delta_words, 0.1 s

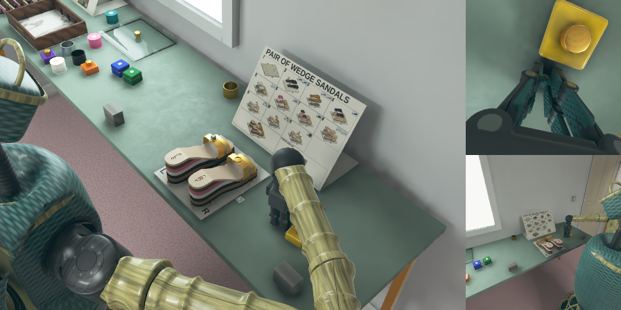R 142 1117 869, 0 100 0, -59 1 -81, 13. Base. Camera 1138, 0 70 71, 100 0 0

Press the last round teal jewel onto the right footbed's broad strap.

R up 4 tipaway 0 close 8 B500500500
